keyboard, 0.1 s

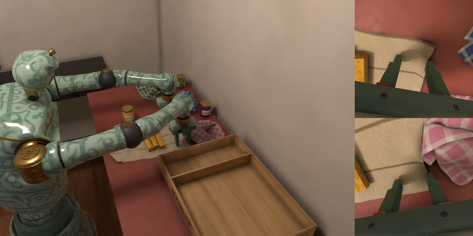R 18 884 999, 1 100 -1, 93 -1 36, 43. L -48 882 1180, 0 100 0, 94 0 35, 42. Base. Camera 906, 0 60 80, 100 1 0

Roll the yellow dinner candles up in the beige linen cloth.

R> f3 L> f3
